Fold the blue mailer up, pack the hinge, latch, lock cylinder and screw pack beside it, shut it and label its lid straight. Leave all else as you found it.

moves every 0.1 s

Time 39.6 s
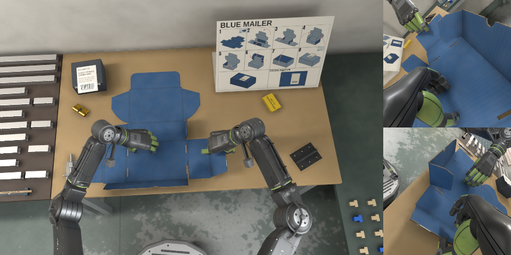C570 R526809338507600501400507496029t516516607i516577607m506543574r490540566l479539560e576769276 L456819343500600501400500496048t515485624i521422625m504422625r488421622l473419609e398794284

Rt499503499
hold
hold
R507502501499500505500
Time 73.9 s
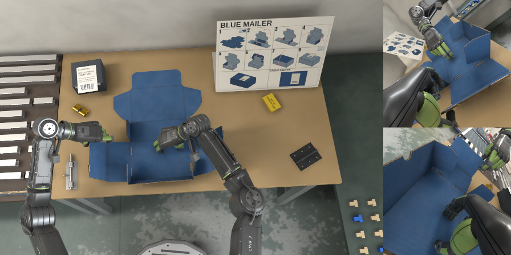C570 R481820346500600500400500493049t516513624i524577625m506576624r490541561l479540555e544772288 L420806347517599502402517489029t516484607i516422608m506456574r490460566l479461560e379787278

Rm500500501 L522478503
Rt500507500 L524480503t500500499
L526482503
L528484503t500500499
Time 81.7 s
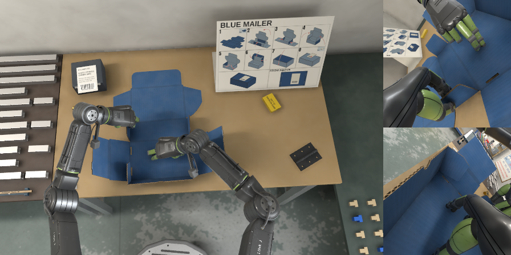C570 R479820340497599516400498492096t514490624i524602626m506601625r490540566l478539560e555776284 L442811367499598521400500493004t515465624i523448625m506444625r490460566l478461560e397782290

Ri500500499 Lt500499500m500505500
Rm500503501 Lt500495499i499503499m500501499l500500499
Ri500500499 Lt501490496i498506497m500502497r500500497l501500497
Rt502503501 Lt502486495i498507497m500503497
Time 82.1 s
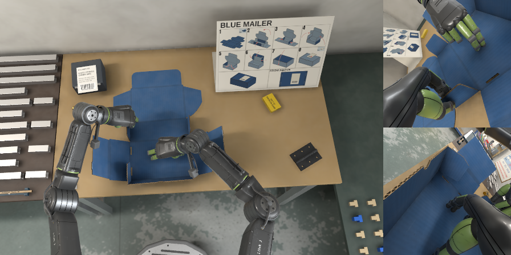C570 R478820340497599516400498492096t515490624i524602624m506601625r490540566l478539560e555776284 L442811367499598521400500493000t515463624i523449626m506448624r490460565l479461559e397782290

Rt502504501m500504500 Lm500504498r500500497l501500497
Ri499500501 Li498509497m500505498r500500497l501500498
Ri499499501m499505501 L500500502t501488496r500500497l500500498
Rt502505502i499499501 Lr500500497l500500498
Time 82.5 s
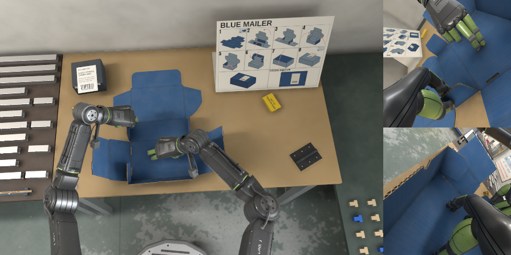C570 R479820340497599516400498492096t515490624i524603625m506601625r490540566l478539560e555776284 L442811367499598521400500493000t515462624i523449626m507448624r490460561l479461555e397782291

L500501502r500500497l500500498
hold
Rm500505501 Lr500499498l500499498
hold
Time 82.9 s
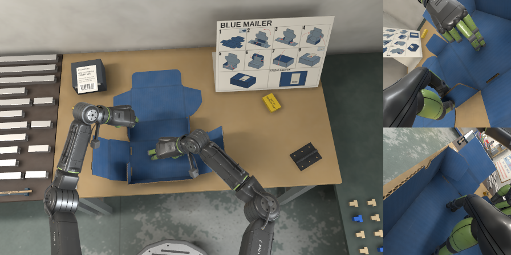C570 R479820340497599517400498492096t515491624i523603625m506601625r490540566l478539560e555777284 L442811367499598521400500493000t515462624i523449626m507448624r490460558l479460553e398782291

Ri500499500 L500498499503500500500
Rm500506501 L500494493511500501500m499503499r500499499l500499499
Rt502505502 L500490486516500502500
R502518499 L501489482515500501500
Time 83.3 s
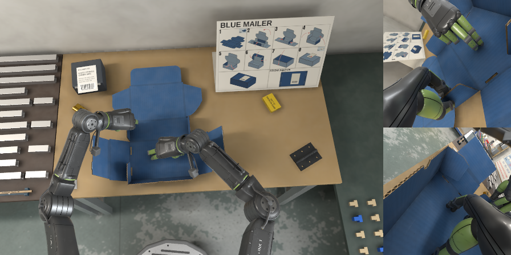C570 R479820340497599517400498492096t515490624i524603625m507601625r490540566l478539560e555776284 L442808364497594535400499493000t515462624i523449626m506448625r490459557l478459552e391787286

Rm499506500 L502490481511500500500r499499499l500499499
L502492481506501500500
Rt502506501m499507500 L502494481502501500500
Rt502506502 L502497480
